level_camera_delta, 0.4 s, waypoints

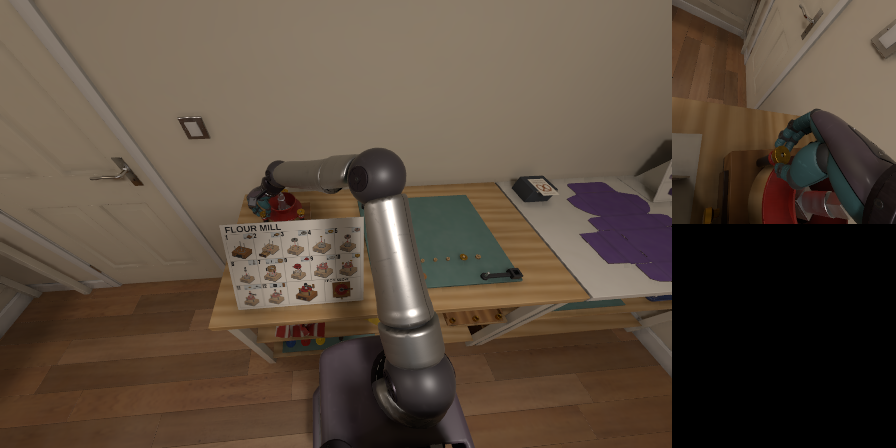R -268 603 564, 0 100 0, -89 0 46, 18, tips 9 29 124, 24 61 125, 6 63 125, -10 43 56, -22 42 51. Base. Camera 759, 0 76 65, 100 0 0

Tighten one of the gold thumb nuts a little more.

R500500501500532500484t512532486i497486495m499484493r500500500l501499501 B500500500
